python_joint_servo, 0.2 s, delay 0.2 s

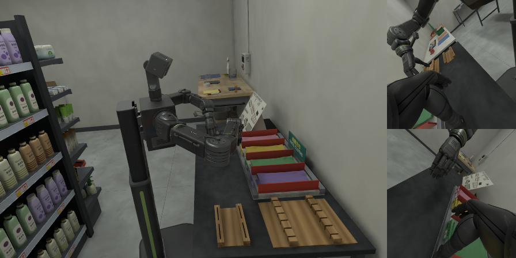R joints 77 67 -83 128 86 -52 -5, 411 -145 184, 0 0 -100, 42 91 0, 81, tips 12 -11 103, 18 89 104, 3 90 105, -11 90 103, -23 87 86. L joints 82 52 -89 131 94 -53 -19, 340 58 184, -1 0 -100, 8 100 0, 81, tips 13 10 103, 18 -89 104, 3 -90 106, -10 -90 102, -24 -88 86. Torso joints 745. Base. Camera -21 -1251 782, 18 91 -37, 97 -23 -10
right.servo_j([1.337, 1.162, -1.450, 2.235, 1.495, -0.907, -0.088])
right.gripper.move(0.081)
right.move_thumb(0.012, -0.011, 0.103)
right.move_index(0.018, 0.089, 0.104)
right.move_middle(0.003, 0.090, 0.105)
right.move_ring(-0.011, 0.090, 0.103)
right.move_little(-0.023, 0.087, 0.086)
left.servo_j([1.424, 0.911, -1.559, 2.295, 1.638, -0.933, -0.333])
left.gripper.move(0.081)
left.move_thumb(0.013, 0.010, 0.103)
left.move_index(0.018, -0.089, 0.104)
left.move_middle(0.003, -0.090, 0.106)
left.move_ring(-0.010, -0.090, 0.102)
left.move_little(-0.024, -0.088, 0.086)
torso.move(0.745)
base.move(0.000, 0.000, 0.000)

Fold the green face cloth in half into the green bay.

right.servo_j([1.336, 1.153, -1.452, 2.217, 1.502, -0.907, -0.099])
right.move_thumb(0.013, -0.010, 0.104)
right.move_little(-0.023, 0.089, 0.086)
left.servo_j([1.421, 0.905, -1.559, 2.277, 1.648, -0.935, -0.348])
left.move_thumb(0.013, 0.010, 0.104)
left.move_index(0.018, -0.089, 0.105)
left.move_middle(0.003, -0.090, 0.105)
base.move(-0.068, 0.016, 0.000)
